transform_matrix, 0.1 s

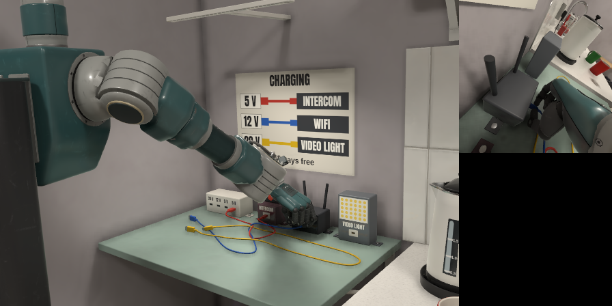R 622 -323 19, 13 -8 -99, -31 -95 3, 1, tips 18 34 107, 19 56 109, 7 45 63, -10 43 56, -22 42 51. Base. Camera -595 -589 455, 92 36 -17, 35 -93 -5
matrix: 0.941 -0.310 0.135 0.622 -0.302 -0.950 -0.079 -0.323 0.152 0.033 -0.988 0.019; gripper: 0.001; thumb: 0.018 0.034 0.107; index: 0.019 0.056 0.109; middle: 0.007 0.045 0.063; ring: -0.010 0.043 0.056; little: -0.022 0.042 0.051
base: 0.000 0.000 0.000

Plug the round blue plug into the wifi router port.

matrix: 0.942 -0.310 0.132 0.621 -0.302 -0.950 -0.079 -0.323 0.149 0.034 -0.988 0.018; gripper: 0.007; thumb: 0.017 0.030 0.107; index: 0.018 0.060 0.109; ring: -0.011 0.043 0.056
